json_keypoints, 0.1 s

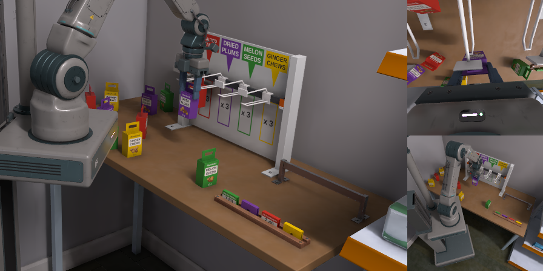R 371 359 208, -2 -1 -100, 73 -68 0, 53. Base. Camera 458 -1290 707, -2 93 -36, 100 5 8
{"arm": {"points": [373.1, 360.6, 327.8, 344.6, 383.8, 207.9, 397.7, 334.0, 207.7]}, "base": [0.0, 0.0, 0.000]}

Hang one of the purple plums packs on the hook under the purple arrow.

{"arm": {"points": [379.3, 373.3, 323.4, 351.5, 396.7, 203.5, 403.5, 347.2, 203.3]}}
